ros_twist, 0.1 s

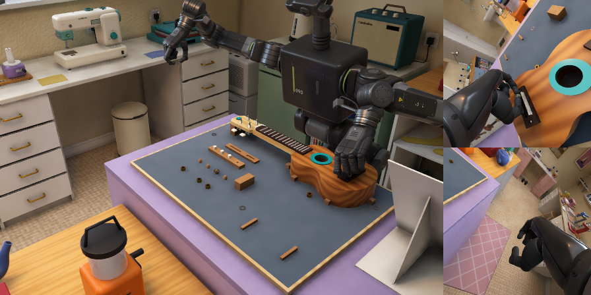R 424 -386 181, 0 0 -100, 100 0 0, 10, tips 18 29 107, 18 65 107, 6 44 74, -10 40 66, -22 39 59. L 435 420 81, -1 23 -97, -100 0 1, 2, tips 17 -34 106, 20 -56 108, 7 -45 63, -10 -43 56, -22 -41 51. Base. Camera 1245 870 686, -55 -66 -51, -77 64 -1

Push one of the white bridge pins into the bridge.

right_twist: {linear: {x: 0.000, y: 0.000, z: 0.000}, angular: {x: 0.00, y: 0.00, z: 0.00}}
right_gripper: {position: 0.011}
right_thumb: {thumb_x: 0.000, thumb_y: 0.000, thumb_z: 0.000}
right_index: {index_x: 0.000, index_y: 0.000, index_z: 0.000}
right_middle: {middle_x: 0.000, middle_y: 0.000, middle_z: 0.000}
right_ring: {ring_x: 0.000, ring_y: 0.000, ring_z: 0.000}
right_little: {little_x: 0.000, little_y: 0.000, little_z: 0.000}
left_twist: {linear: {x: 0.000, y: 0.000, z: 0.000}, angular: {x: 0.00, y: 0.00, z: 0.00}}
left_gripper: {position: 0.006}
left_thumb: {thumb_x: 0.000, thumb_y: 0.000, thumb_z: 0.000}
left_index: {index_x: 0.000, index_y: -0.013, index_z: 0.000}
left_middle: {middle_x: 0.000, middle_y: 0.000, middle_z: 0.000}
left_ring: {ring_x: 0.000, ring_y: 0.000, ring_z: 0.000}
left_little: {little_x: 0.000, little_y: 0.000, little_z: 0.000}
cmd_vel: {linear: {x: 0.000, y: 0.000}, angular: {z: 0.00}}
